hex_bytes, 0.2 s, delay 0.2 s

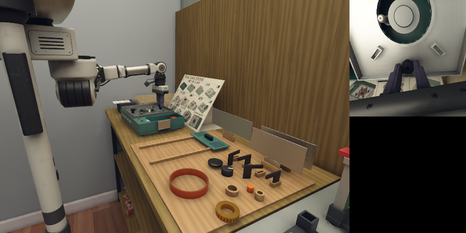R -88 271 1148, 0 100 0, -63 0 78, 25. Base. Camera 1217, 0 29 96, 100 -1 0

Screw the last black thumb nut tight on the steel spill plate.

800800800800800800A3A800800800
